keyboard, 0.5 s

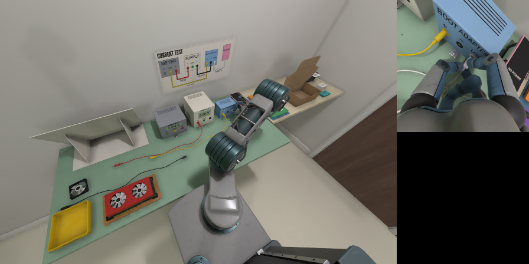R 269 689 719, -43 80 41, 86 22 46, 0, tips 0 -11 158, 25 0 156, 0 8 156, 24 0 99. Base. Head -28 51. Camera 736, 0 78 62, 100 0 0

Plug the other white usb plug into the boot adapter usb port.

> d2 r1 s2 i2 l3
